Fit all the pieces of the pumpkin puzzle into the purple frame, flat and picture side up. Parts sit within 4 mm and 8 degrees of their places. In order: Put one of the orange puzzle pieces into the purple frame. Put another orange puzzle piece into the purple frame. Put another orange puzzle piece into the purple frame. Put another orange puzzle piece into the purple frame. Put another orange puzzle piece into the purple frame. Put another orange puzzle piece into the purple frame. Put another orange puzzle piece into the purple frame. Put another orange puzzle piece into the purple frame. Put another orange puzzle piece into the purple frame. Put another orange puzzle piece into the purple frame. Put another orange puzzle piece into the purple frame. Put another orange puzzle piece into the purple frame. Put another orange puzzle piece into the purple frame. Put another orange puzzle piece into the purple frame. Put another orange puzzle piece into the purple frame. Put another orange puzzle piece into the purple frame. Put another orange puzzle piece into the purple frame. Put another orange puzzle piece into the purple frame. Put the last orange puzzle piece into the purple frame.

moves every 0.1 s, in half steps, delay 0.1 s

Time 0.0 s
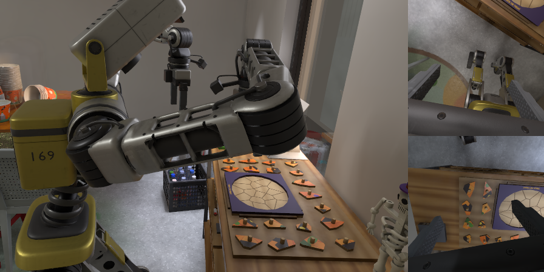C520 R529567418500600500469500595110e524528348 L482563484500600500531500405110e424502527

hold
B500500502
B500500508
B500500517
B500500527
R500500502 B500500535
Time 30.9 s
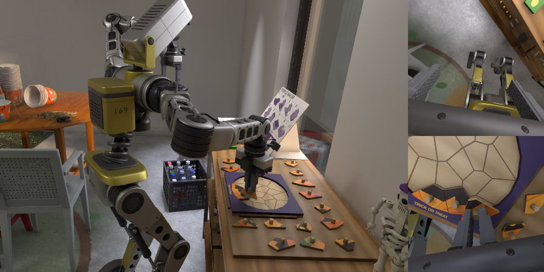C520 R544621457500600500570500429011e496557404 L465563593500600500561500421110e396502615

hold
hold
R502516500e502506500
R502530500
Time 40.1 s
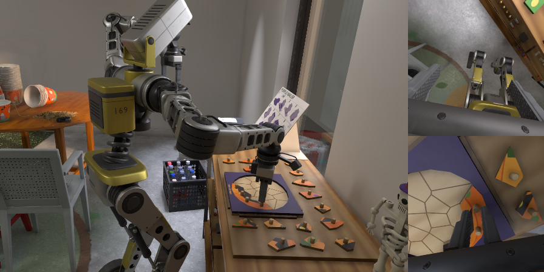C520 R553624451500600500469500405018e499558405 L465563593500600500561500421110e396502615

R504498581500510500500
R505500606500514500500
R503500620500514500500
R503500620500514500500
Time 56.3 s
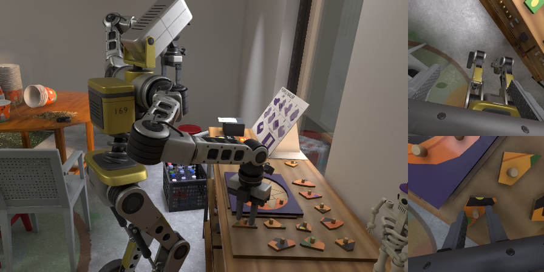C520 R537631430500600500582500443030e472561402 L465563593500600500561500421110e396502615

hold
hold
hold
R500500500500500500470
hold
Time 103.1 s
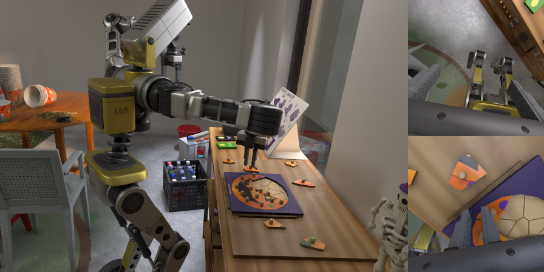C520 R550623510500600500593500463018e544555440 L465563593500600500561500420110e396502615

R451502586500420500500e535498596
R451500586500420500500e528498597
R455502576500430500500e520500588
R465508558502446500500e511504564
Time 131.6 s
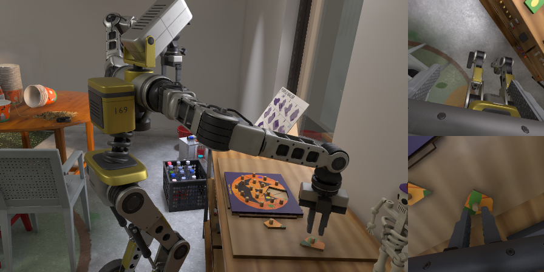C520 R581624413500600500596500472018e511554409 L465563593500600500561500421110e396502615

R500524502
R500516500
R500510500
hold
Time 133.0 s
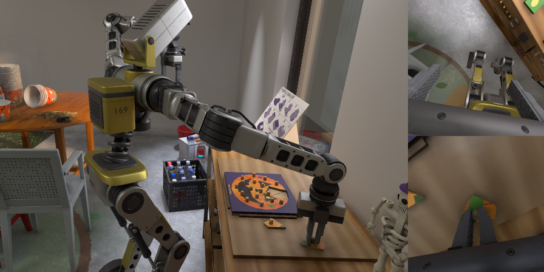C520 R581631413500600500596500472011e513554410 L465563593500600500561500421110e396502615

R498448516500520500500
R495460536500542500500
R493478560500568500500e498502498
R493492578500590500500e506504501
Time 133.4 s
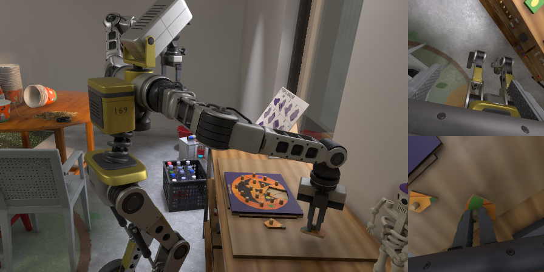C520 R581622415500600500593500462011e510553408 L465563593500600500561500421110e396502615

R492500586500600500500e513504506
R491502588502602500500e517502509
R491502588502602500500e521502511
R491500588500604500500e525500512
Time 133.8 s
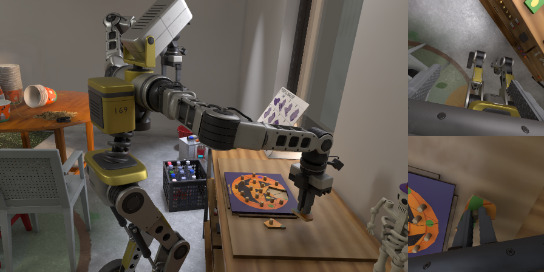C520 R579621434500600500542500409011e512554409 L465563593500600500561500421110e396502615

R489500589500604502500e530502516
R489500589502606500500
R491500590502608500500
R491500590500608500500
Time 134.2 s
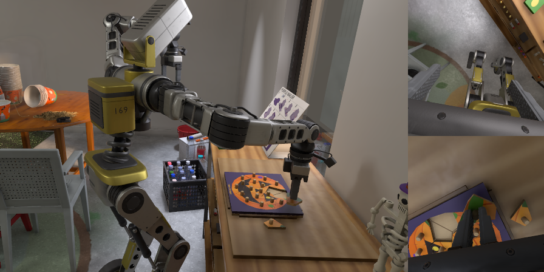C520 R577621453500600500468500405011e518554413 L465563593500600500561500421110e396502615

R491500577500590500500
R492502555500566500500
R496502530502540500500
R500502512
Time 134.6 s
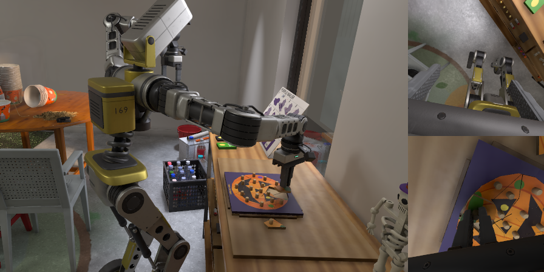C520 R575621468500600500420500440011e526555418 L465563593500600500561500421110e396502615

hold
hold
R500516498
R500530498
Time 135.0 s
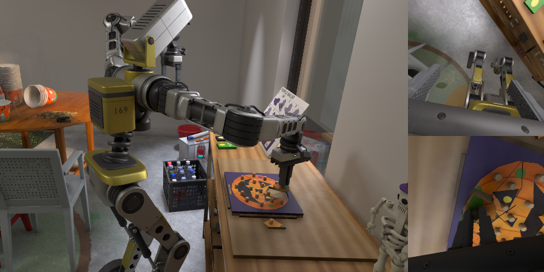C520 R575621471500600500413500450011e526555418 L465563593500600500561500421110e396502615

R500530500
R500520500
R500514500
R500512500
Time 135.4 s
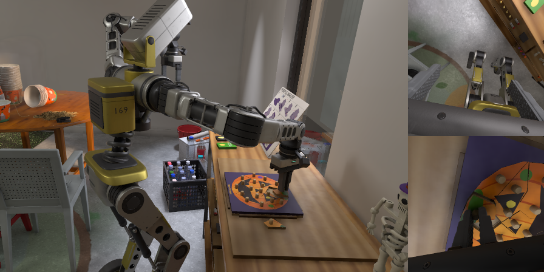C520 R575627471500600500413500450011e527555419 L465563593500600500561500421110e396502615

R502512498
R503510496
hold
R500502500
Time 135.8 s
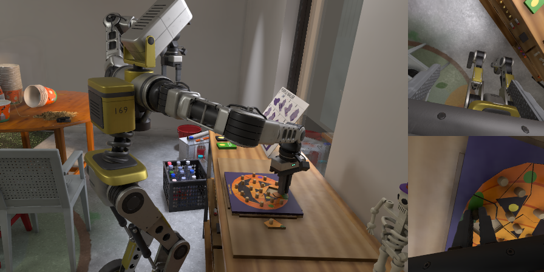C520 R575629470500600500413500450011e528555419 L465563593500600500561500421110e396502615

hold
hold
R500500500500500500510
R500500500500500500507
hold
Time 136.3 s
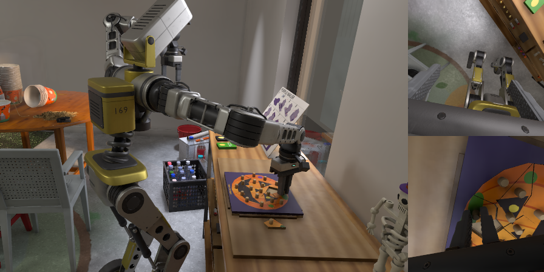C520 R575630470500600500413500450015e528555419 L465563593500600500561500421110e396502615

hold
R500496500
R500474500
R499454496
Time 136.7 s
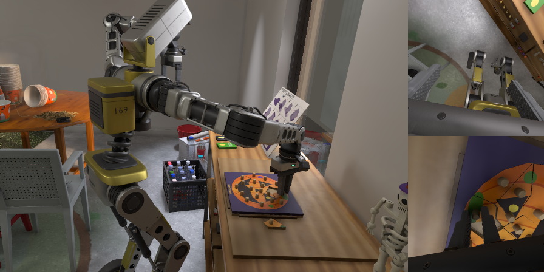C520 R575629470500600500413500450018e528555419 L465563593500600500561500421110e396502615

R492464483
R483486465
R471498437
R461500418e430496454
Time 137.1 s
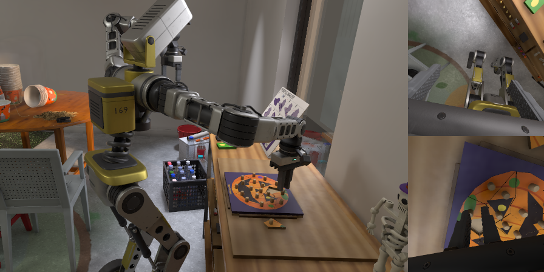C520 R573623465500600500413500450018e523554416 L465563593500600500561500421110e396502615

R457502409e422498454
R457500409e419498462
R457500407e418494468
R458502411e421496474
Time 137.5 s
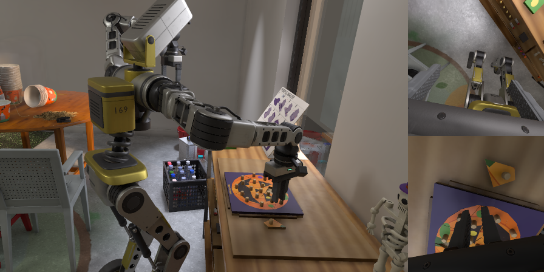C520 R564623445500600500413501450018e507553407 L465563593500600500561500420110e396501615

R466506430
R477508452
R488506474
hold
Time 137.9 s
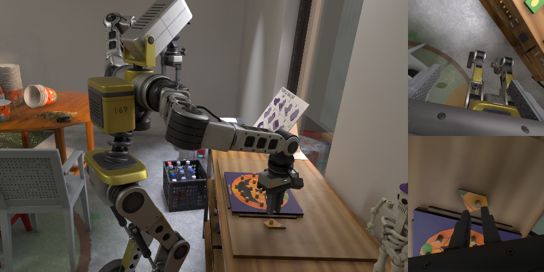C520 R557624432500600501413501450018e494552403 L465563593500600500561500421110e396501615

hold
hold
R502518500500500500512
R500534500
R500534500
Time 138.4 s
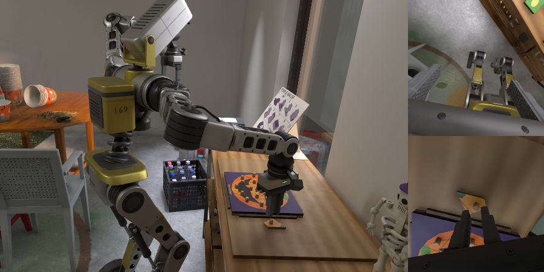C520 R557625432500600500413500450018e493552403 L465563593500600500561500421110e396501615

R500524500
R500516500
R500510500
hold
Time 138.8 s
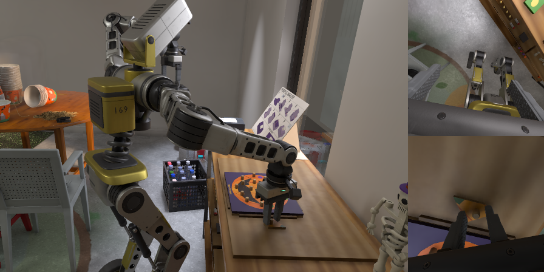C520 R557631432500600500413500450030e495552403 L465563593500600500561500421110e396501615

hold
hold
R500500500500500500470
hold
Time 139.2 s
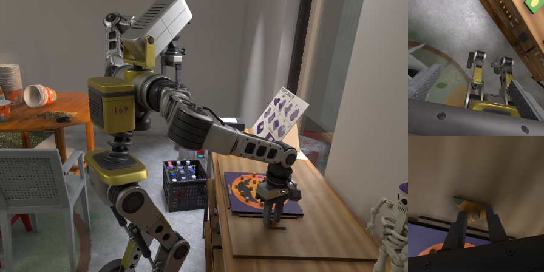C520 R557632432500600500413500450028e495552403 L465563593500600500561500421110e396501615

hold
hold
R500486500
R500460500e490502499
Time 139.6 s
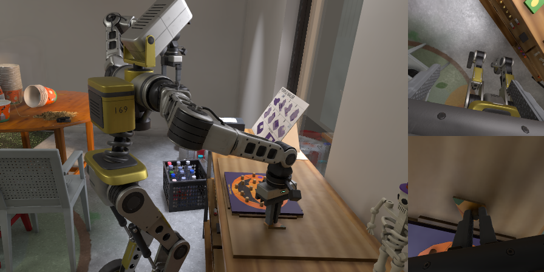C520 R557631432500600500413500450011e495552403 L465563593500600500561500421110e396501615

R503446510500498500500e490502499
R506452529500492500500e506504501
R512470556498482502500
R520488586500474500500
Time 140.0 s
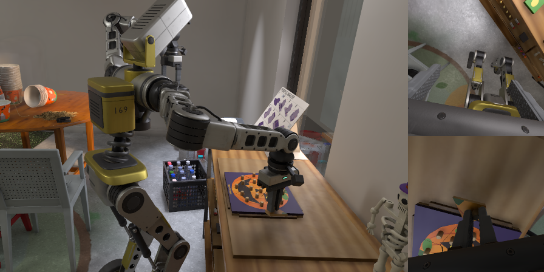C520 R558621436500600500416500446011e494552403 L465563593500600500561500420110e396502615

R524500602500470500500
R525500607500468500500
R523500606500468500500
R523500606502468500500
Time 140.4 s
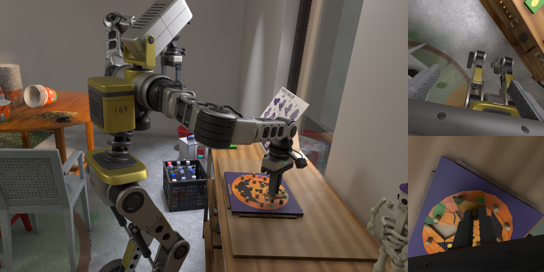C520 R563621457500600500430500429011e509553408 L465563593500600500561500421110e396501615

R521502594502472500500
R516502571500478500500
R510502542500488498500
hold
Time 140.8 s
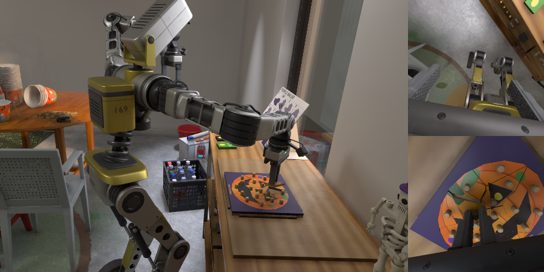C520 R567621475500600500444500417011e525554417 L465563593500600500561500421110e396501615

R500500502500498500500
hold
hold
R500516500
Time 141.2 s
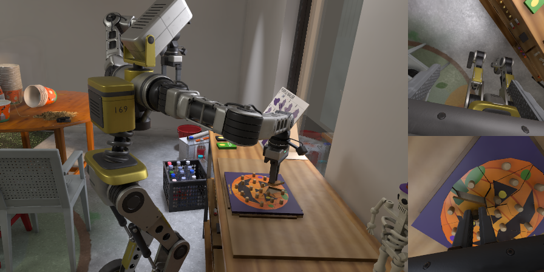C520 R567621476500600500446500416011e526554418 L465563593500600500561500421110e396501615

R500530498
R500530498
R500522500
R500516502
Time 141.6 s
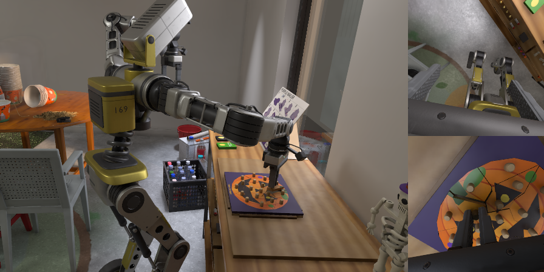C520 R567626476500600500446500416011e527555419 L465563593500600500561500421110e396501615

R500512500
R502510498
R502510498
hold
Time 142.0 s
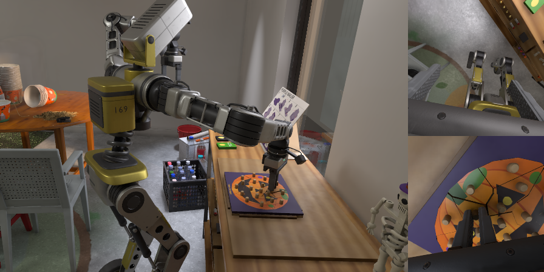C520 R567629476500600500445500416011e527555419 L465563593500600500561500421110e396501615

hold
hold
R500500502500500500525
hold
R500500500
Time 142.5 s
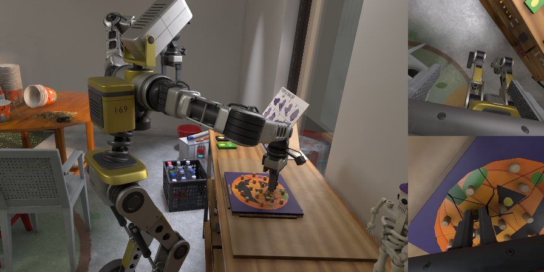C520 R567630476500600500446500416025e528555419 L465563593500600500561500421110e396501615

hold
R500486500
R500460500
R500446498
